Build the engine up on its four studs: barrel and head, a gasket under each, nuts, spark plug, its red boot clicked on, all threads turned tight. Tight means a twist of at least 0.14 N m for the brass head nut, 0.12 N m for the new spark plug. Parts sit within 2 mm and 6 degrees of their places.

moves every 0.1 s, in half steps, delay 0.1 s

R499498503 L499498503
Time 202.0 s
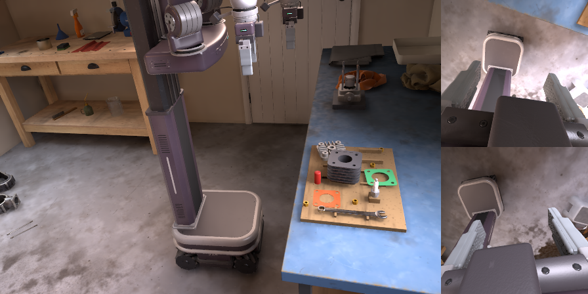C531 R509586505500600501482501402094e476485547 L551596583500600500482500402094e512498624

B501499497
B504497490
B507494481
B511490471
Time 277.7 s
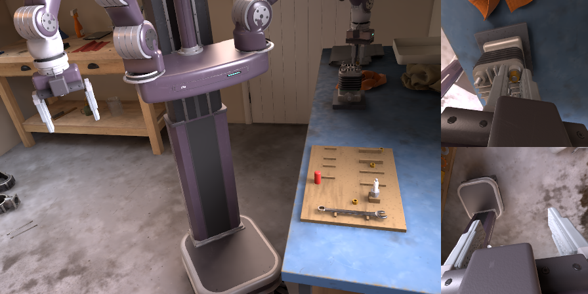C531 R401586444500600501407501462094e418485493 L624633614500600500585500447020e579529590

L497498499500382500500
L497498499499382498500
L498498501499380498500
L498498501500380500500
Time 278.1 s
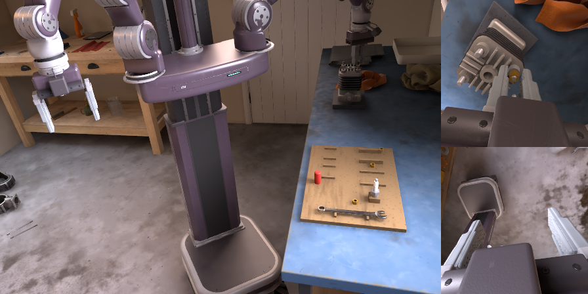C531 R401586444500600501407501462094e418485493 L624633614500600500595500530020e579529590

L499498498500380500500
L499498498500396500480
L499498498500478500500
L497498499502566499500
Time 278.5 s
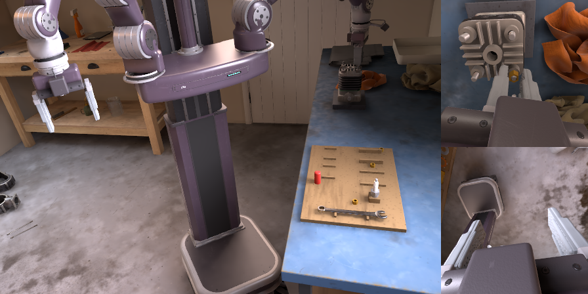C531 R401586444500600501407501462094e418485493 L624634614501600500542500591015e579529590

L498498501502610499500
L498498501500620500500
L498498501500620500500
L498498501500620500500
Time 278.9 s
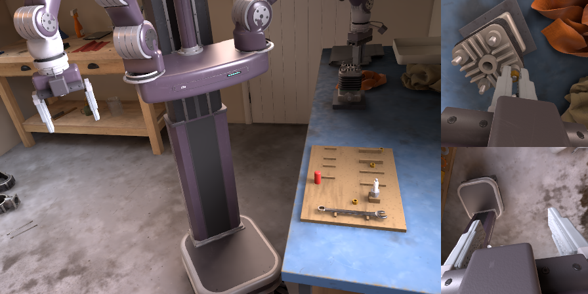C531 R401586444500600501407501462094e418485493 L624634614501600500587499549012e579529590

L498498501500620500500
L498498501500620500500
L498498501500620500500
L498498501500620500500
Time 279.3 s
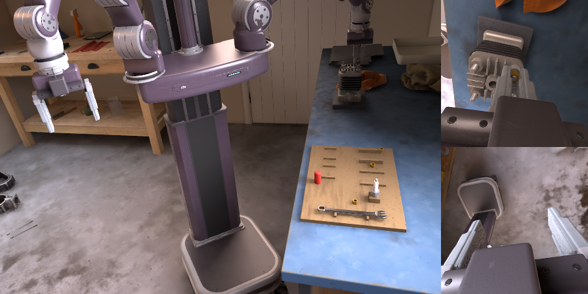C531 R401586444500600501407501462094e418485493 L624634614501600500593499464012e579529590

L500498500500620500500
L500498500500620500500
L498498501500620500500
L498498501500620500500
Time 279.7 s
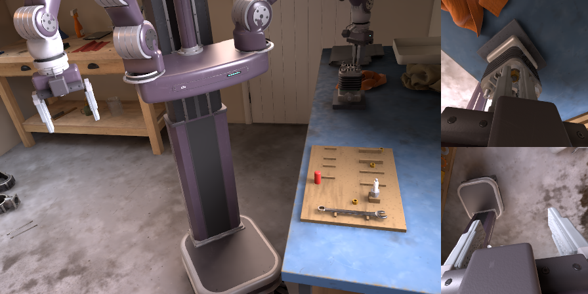C531 R401586444500600501407501462094e418485493 L624634614500600500532499405012e579529590

L498498501500620500500
L498498501500620500500
L498498501500620500500
L500498500500620500500
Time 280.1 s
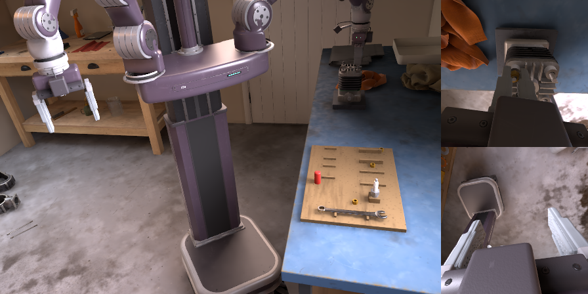C531 R401586444500600501407501462094e418485493 L624634614500600500448500415012e579529590

L500498500499620498500
L498498501499620498500
L498498501499620498500
Re502500499 L498498501502620499500e504492501
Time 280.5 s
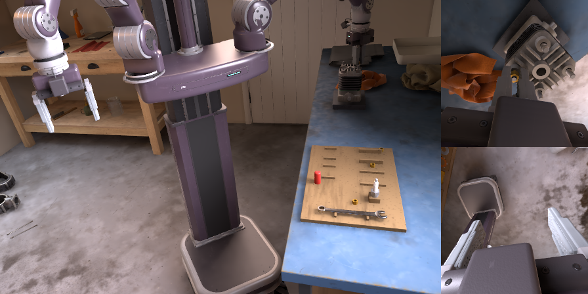C531 R401586444500600501407501462094e418485493 L624634614500600500401500485012e579530590

L498498501502620499500
L498498501499612498500
L498498501499572498500
L498498501500528500500
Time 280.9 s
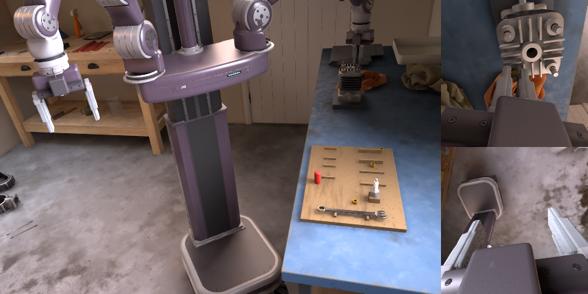C531 R401586444500600501407500462094e418485493 L624634614500600500424500565012e579529590

hold
hold
L498498501500452500510
L498498501500402500508
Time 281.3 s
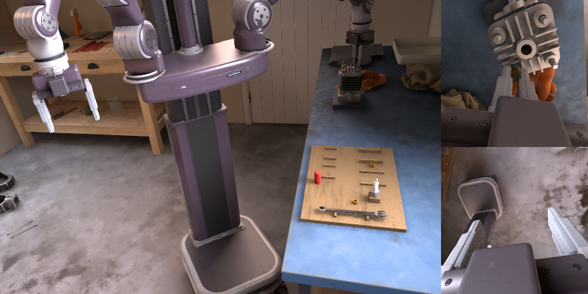C531 R401586444500600501407501462094e418485493 L624634614500600500433500574012e579529590

L498498501500382500500
L499498498500380500500
L499498498500380500500
L499498498500380500500
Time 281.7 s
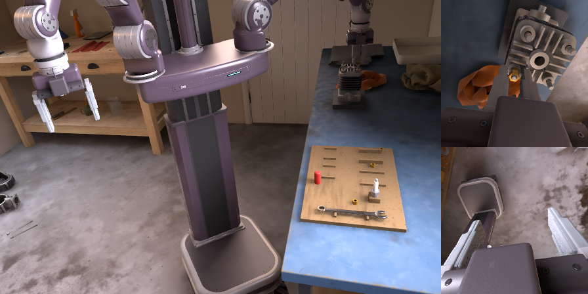C531 R401586444500600501407501462094e418485493 L624634615500600500400500506020e579529590

L497498499501380502500
L497498499501380502500
L497498499500382500500
L499498498500382500500
